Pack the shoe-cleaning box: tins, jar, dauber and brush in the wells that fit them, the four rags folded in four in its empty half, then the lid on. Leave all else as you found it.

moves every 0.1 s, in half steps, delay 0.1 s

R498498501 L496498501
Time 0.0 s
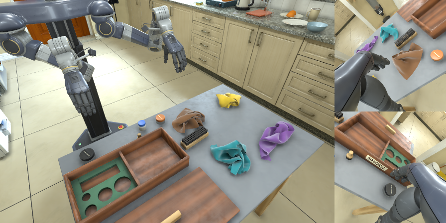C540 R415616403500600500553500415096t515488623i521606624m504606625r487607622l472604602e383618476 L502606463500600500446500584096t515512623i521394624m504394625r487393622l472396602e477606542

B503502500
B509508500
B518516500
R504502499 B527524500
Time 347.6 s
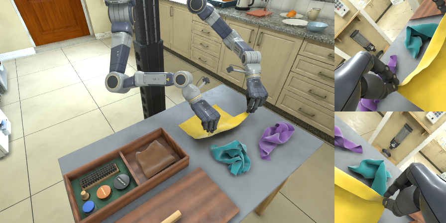C540 R541639381514598483563478426000t513534624i517547624m507545562r490543556l478542551e441609431 L591639412500598478496522598000t516459625i524453624m508453625r490457556l478458551e592600528

R518510471 L518512471e506490473
R516510473 L516510473
R509506484 L509506484
R503500495
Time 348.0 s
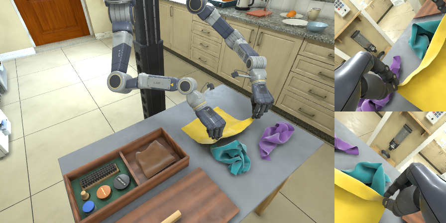C540 R546642375515597482563477426000t513534624i517547624m507545562r490543556l478542551e446606427 L595642406500597477497523597000t516459625i524453624m508453625r490457556l478458551e593597521

R498496501 L499498503
hold
hold
hold
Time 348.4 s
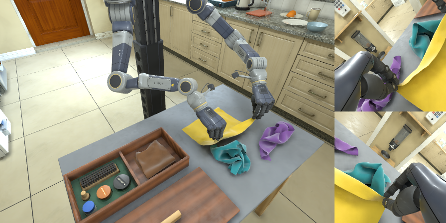C540 R546641375516597482563476426000t513534624i517547624m507545562r490543556l478542551e446606427 L595642406500597476496524597000t516459625i524453624m508453625r490457556l478458551e593597521

R492488509500494500500 L488488515500498500500
R484478516503488501500 L477476531502496499500
R481474519503488503500 L475472538504494501500
R481476519503488503500 L474476536504494501500
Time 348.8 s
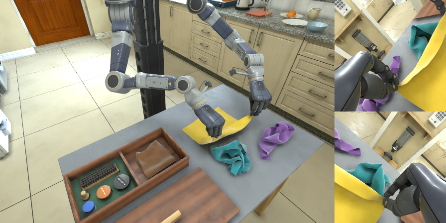C540 R544638376516597484567477429000t513534624i517547624m507545562r490543556l478542551e443606427 L592638410501597477494523597000t516459625i524453624m508453625r490457556l478458551e593599524

R481482519503492503500 L475482532504498501500
R484486520e486496496 L478486529504500501500
R482490521503500503500e487498500 L478490529504500501500
R480490523e489502506 L476492529
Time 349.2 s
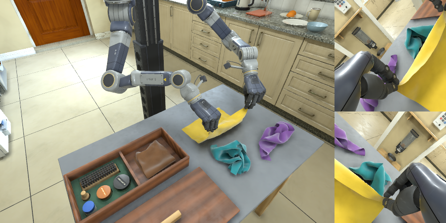C540 R539635381514598487571481432000t513534624i517547624m507545562r490543556l478542551e439605427 L586635418501598481492519598000t516459625i524453624m508453625r490457556l478458551e591601530

R480492523503500501500 L479492530504500499500
R479496524503500503500 L477494531e499502515
R479500526 L476500529503500501500
R479504526 L478504529504500501500
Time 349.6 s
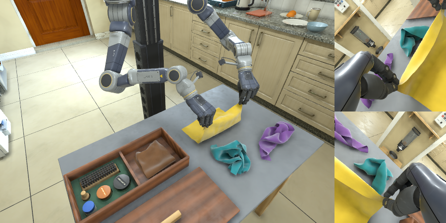C540 R535634387513599488571483432000t513534624i517547624m507545562r490543556l478542551e435607430 L582634424501598483492517598000t516459625i524453624m508453625r490457556l478458551e589603535

R477506527501500504500 L477506527
R476510529503500503500 L476508529504502501500
R478510529503500501500 L476512529
R480512528503500503500 L477514527503500501500
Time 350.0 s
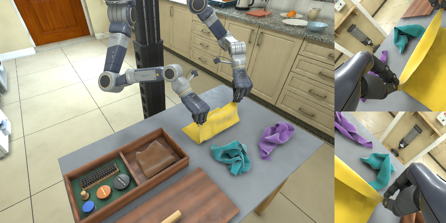C540 R531635392511599489571484431000t513534624i517547624m507545562r490543556l478542551e433610434 L577636429501599485493515599000t516459625i524453624m508453625r490457556l478458551e587605538

R479516526 L479514526504500501500
R479518524 L481518525
R480520523503500503500e487508523 L480520523502500499500
R482522523e487504519 L480520522502500499500
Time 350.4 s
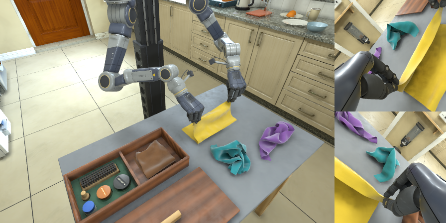C540 R526640398509599491571487431000t513534624i517547624m507545562r490543556l478542551e429614442 L572640436500599487493513599000t516459625i524453624m508453625r490457556l478458551e581609544

R482522521503500503500 L480522522504500501500
R484522520 L482522521
R485520518 L486520520
R487520517 L487520517
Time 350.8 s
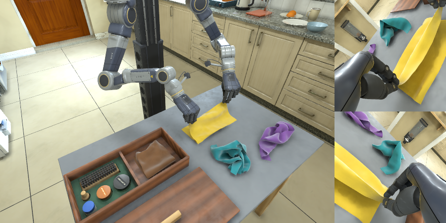C540 R523645402508599493572489431000t513534624i517547624m507545562r490543556l478542551e427615447 L569645439500599489493511599000t516459625i524453624m508453625r490457556l478458551e578610547

R486520515 L488520515
R488520515 L490518514
R489520512 L490518514
R489518512 L490518514
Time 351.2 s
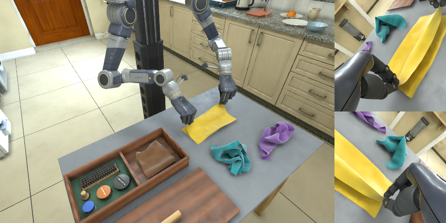C540 R520650405508599493572489431000t513534624i517547624m507545562r490543556l478542551e425617454 L566650443500599489493511599000t516459625i524453624m508453625r490457556l478458551e574611551

R492510509
L497502503
L498500501
hold
hold
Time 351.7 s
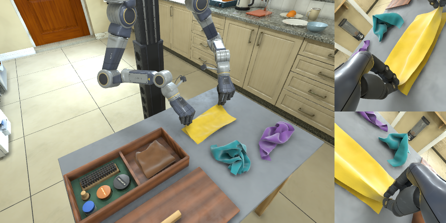C540 R519651406508599493572489431000t513534624i517547624m507545562r490543556l478542551e424617455 L566651444500599489493511599000t516459625i524453624m508453625r490457556l478458551e573612552

hold
L499498503
hold
L501498502
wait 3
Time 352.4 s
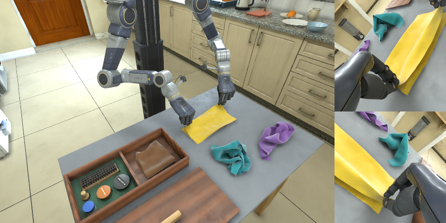C540 R519651406508599493572490431000t513534624i517547624m507545562r490543556l478542551e424617455 L566651444500599489493511599000t516459625i524453624m508453625r490457556l478458551e574611553

hold
R493502504 L493502504
R490506508 L490506508
R489508510 L490508508
R490510508 L492510507
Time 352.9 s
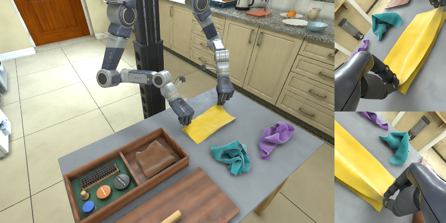C540 R517652407508599493572489431000t513534624i517547624m507545562r490543556l478542551e422617456 L564652445500599489493511599000t516459625i524453624m508453625r490457556l478458551e573612554

R493512504 L496514506502500499500
R495516504501500502500 L497516503
R497520503 L496518501503500501500
R501518502503500501500 L498518501
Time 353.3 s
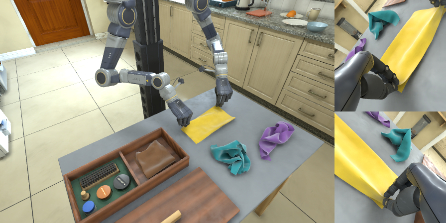C540 R516656408507600493572490431000t513534624i517547624m507545562r490543556l478542551e421617457 L564656445500600491493509599000t516459625i524453624m508453625r490457556l478458551e572612554

R501510502 L500510500502500499500
hold
hold
hold
Rt503516495i502487494m500500501r500500501 Lt501483493i497505498m498506496r500500501
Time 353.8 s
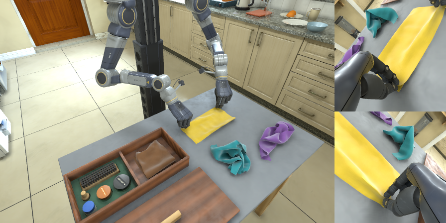C540 R517658408507600494572491431000t513534624i518547624m507545563r490543556l478542551e421617457 L564657445500600492493508599000t516459625i524453624m508453625r490457556l478458551e572612553

Rt502507498i500500499m500499505r500499502l501499503 Lt500495497i500496501m499497499r500500503l501501503
Rt502496500i497517502m500501507r500498505l501498507 Lt500510499i500484501m499485500r500502508l501502507
Rt501492500i496520501m500499509r500498508l500499505 L499500503t500515500i501483502m500482501r500501506l500502505
Rt501490500i497518500m500499507l500499502 Lt499516500i500483500m499483500r500501503
Rt500495500i499508500r500499505l500500502 Lt500508500i500492499m499492500r500500502l500500502
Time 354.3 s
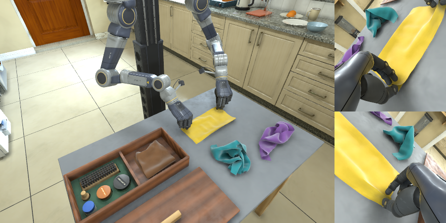C540 R517658408507600494572491431010t515529624i515563626m507544572r490541563l479540557e421617457 L564658445500600492493508599018t515469624i524437626m507437625r490459563l478461557e572612553

Ri500502500r500500502 Lt500502500i499497499m500498500r500500502
Rr500500501l500500502 Lr500500502
R498500501 Lm500501500l500500501
Li500501500r500501501
hold
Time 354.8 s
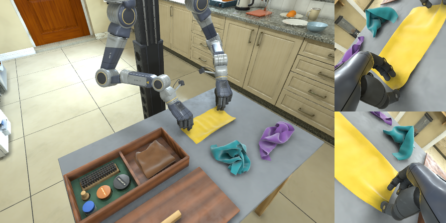C540 R517658408507600494572491431015t515526624i515568625m507544574r490540566l478540559e421617457 L564657445500600492493508599027t515474624i523432625m506433625r490459565l478461559e572612553

hold
R499484503 L498484501
R499468503 L501470502
R498464501 L501464502
R500464500 L501464502
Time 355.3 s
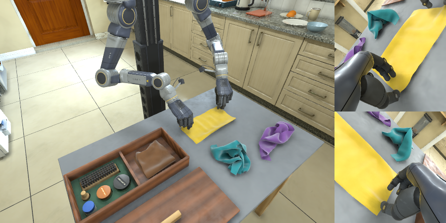C540 R516654408507600494572491431015t515526624i515568625m507544574r490540566l478540559e421617456 L564654445500600492493508599026t515474624i523433625m506433625r490460566l478461559e573612553

R504462501 L506462506
R509462501 L513460513
R513460502 L513460514
R511462502 L513464514
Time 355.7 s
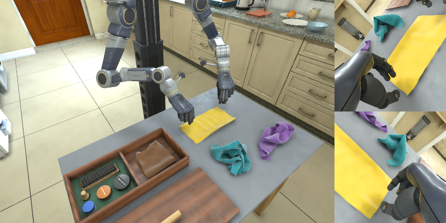C540 R518645408507600494572491431015t515526624i515568625m507544574r490540566l478540559e425617453 L566645447500600492493508599026t515474624i523433625m506433625r490460566l478461559e576610554

R506476500 L508478510
R500492500
hold
hold
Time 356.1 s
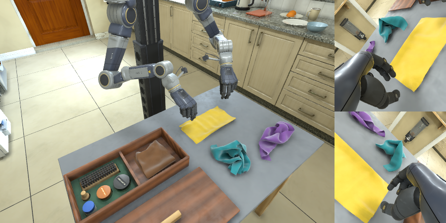C540 R519641408506600494572491431015t515526624i515568625m507544574r490540566l478540559e426617452 L568641448500600492493508599026t515474624i523433625m506433625r490460566l478461559e577609554

hold
Rt500496501i500505501m499500504
Rt500485502i501517502m499504521
Rt500472501i504528501m498525542
Rt500469498i508529498m499555543
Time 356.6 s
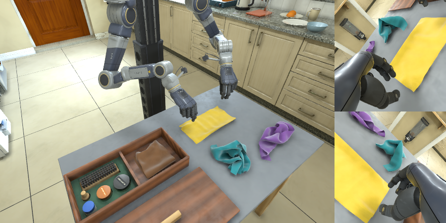C540 R519641408507600494572491431031t515516626i516580627m506545590r490540566l478540559e426617452 L568641448500600492493508599026t515474624i523433625m506433625r490460566l478461559e577609554

Rt500477497i506520497m499551526
Ri504509497m502535506
Ri502503499m502515500
hold
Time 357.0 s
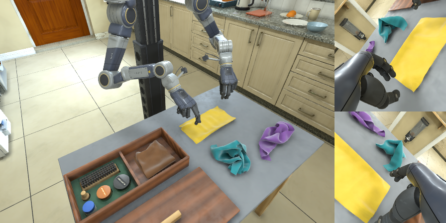C540 R519641408507600494572491431096t515489623i523603625m505602625r490540566l478540559e426617452 L567641448500600492493508599026t515474624i523433625m506433625r490460566l478461559e577609554

hold
R509500503500486500500t500509502i500495501m500495500 L520490497498496501500
R520500508501474502500t500516502i500488501m500488500 L540482495496492499500
R522500508501470502500t500515501i500490500m500488500 L547480495496490499500
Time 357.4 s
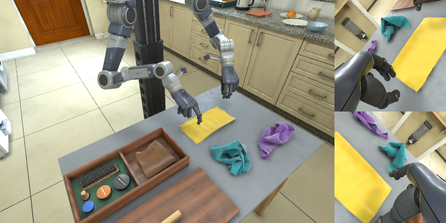C540 R521641408507600495577492436093t515493624i523599626m506603625r490540566l478540559e426616450 L571640448500600491491509599026t515474624i523433625m506433625r490460566l478461559e577608554

R522500508500468500500t500510500i500494499m500488500 L547480495497490499500
R520502510500468500500t500508499i500493499m500488500 L545480495497492499500
R522500509500470500500t500511500i500490500m500488500 L545478495496492499500
R522500509500470500500t500510500i500490500m500488500 L545480495496490499500
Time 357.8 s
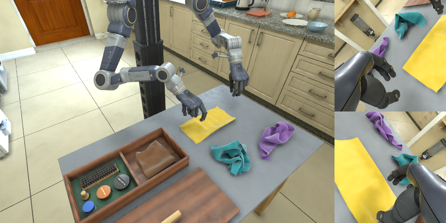C540 R527642410506600497591493459059t515511625i523585626m506584626r490540566l478540559e426611439 L583635446502599488483512598026t515474624i523433625m506433625r490460566l478461559e580606554

R522500509501470502500t500503500i500491500m500495500 L542482492497490499500
R522500508500470500500t500502500i500496500m500496500 L537482492497492499500
R522502508500468500500t500500499i500500499 L535482490496492499500
R522500509500470500500t500507499i500498499m500495499r500500499l501500499 L532482487496492499500
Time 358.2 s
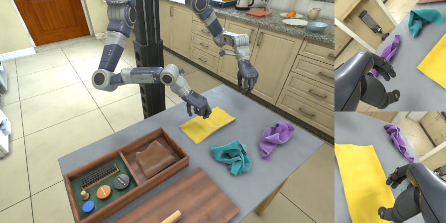C540 R531642412506600498598494479047t515515625i523578626m506577626r490540566l478540559e427607432 L591631444503599486477514596026t515474624i523433625m506433625r490460566l478461559e583605552

R520500510501470502500t500501500i500498500m500499500r500499500l501499500 L532484487497492499500e519488487
R520504508501470502500t500506500i500495500m500497499r500500499 L530484488497492497500e519488487
R522506508500470500500t500498500i500499500m500502500r500500501l500500501 L527486487497494499500
R520510508500470500500i500501500 L516490492497496499500
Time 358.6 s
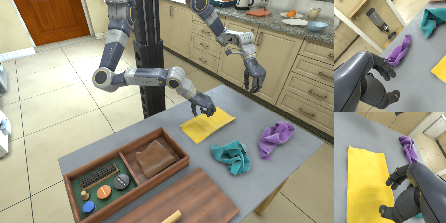C540 R537643414505600500600495506039t515520624i523574625m506574625r490540566l479539559e433601423 L599628441504599484471516594026t515474624i523433625m506433625r490460566l478461559e587603549

R518516509500470500500t500497500
R518522509500472500500e530486482
R518524511500472500500
R518526509501472502500
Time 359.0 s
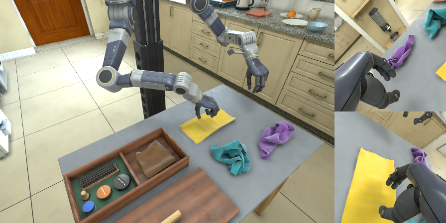C540 R542648415504600501596496528044t515517624i523576625m506576625r490540567l479539560e439598419 L599627440505598483471517594026t515474624i523433625m506433625r490460566l478461559e587603549

R518526509501472502500 L498500501
R518526511498470501500
R516524509498472501500
R508512506500484500500
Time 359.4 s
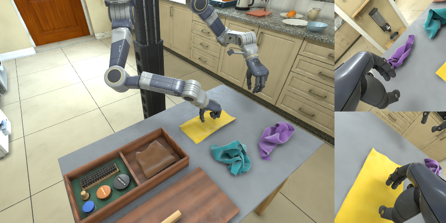C540 R546653417503600501588497547044t515517624i523576625m506576625r490540567l479539560e446597418 L599627440505598483471517594026t515474624i523433625m506433625r490460566l478461559e587603549

hold
hold
hold
R498500501
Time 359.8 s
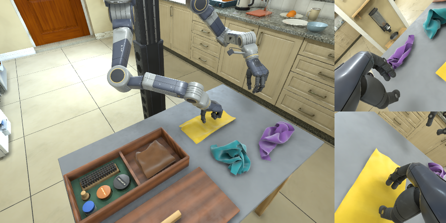C540 R546654417503600502586497550044t515517624i523576625m506576625r490540567l479539560e449597418 L599627440505598483471517594026t515474624i523433625m506433625r490460566l478461559e587603549

hold
R498508501498498501500
R498522501499496503500
R499528503
R499524503
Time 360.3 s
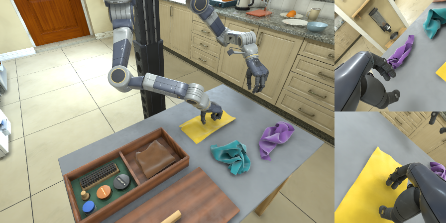C540 R546657417502600501586498552044t515517624i523576625m506576625r490540567l479539560e450597418 L599627440505598483471517594026t515474624i523433625m506433625r490460566l478461559e587603549

R498516501
R496510501498500501500
hold
Rt500500501
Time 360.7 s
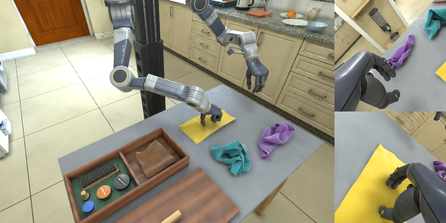C540 R546659418501600500586499552044t515517624i523576625m506576625r490540567l479539560e451598419 L599627440505598483471518594026t515474624i523433625m506433625r490460566l478461559e587603549

hold
Rt500508500i500492500m500492500
Rt500506500i500497500m500498500r500500499
Rt501520496i499491499m500492498r500500497l500500498
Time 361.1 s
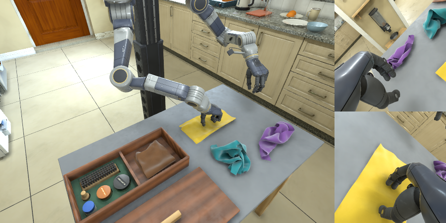C540 R546659417501600500586499552039t515518624i524573625m506572625r490540567l479539560e451598419 L599627440505598483471517594026t515474624i523433625m506433625r490460566l478461559e587603549

Rt503533490i499486496m500487495
Rt503534488i499483496m499484495r500500497l501500497
Rt502521491i499486496m499488496r500500497
Rt501511496i499490498m500492498r500500497l501501498
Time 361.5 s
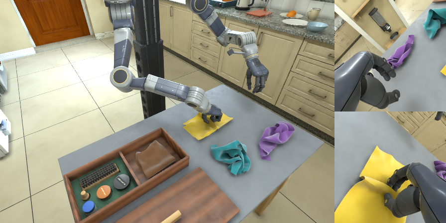C540 R547660418501600501586499552000t517546617i523561623m506560621r490540563l479539557e451598419 L600628440505598483471517594026t515474624i523433625m506433625r490460566l478461559e587603549

Rt501508498i499491498m500494499r500500497l500500498
Rt500504500i499493499m500495500r500500497l500500498
Rt500503500l500500498
Rt500504500i499492499m500495499r500501497l500501498
